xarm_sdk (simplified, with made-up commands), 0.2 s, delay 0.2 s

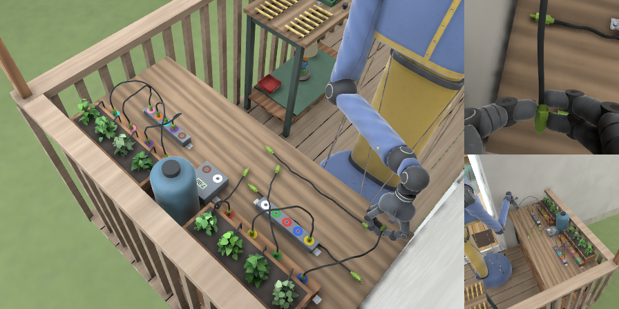R 596 276 896, 25 4 -97, 14 -99 -1, 6, tips 0 -16 158, 15 9 159, -15 15 158. Base. Camera 1377 342 2195, -41 -41 -81, -70 71 0
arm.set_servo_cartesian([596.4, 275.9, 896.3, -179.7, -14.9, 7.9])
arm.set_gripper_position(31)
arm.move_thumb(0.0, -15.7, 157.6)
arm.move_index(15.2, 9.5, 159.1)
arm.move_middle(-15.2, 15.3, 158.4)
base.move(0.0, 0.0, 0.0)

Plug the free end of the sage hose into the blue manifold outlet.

arm.set_servo_cartesian([625.3, 196.7, 920.4, -173.8, -32.9, 20.7])
arm.set_gripper_position(0)
arm.move_thumb(0.0, 5.1, 142.7)
arm.move_index(15.2, -9.3, 147.5)
arm.move_middle(-15.2, -1.8, 148.8)
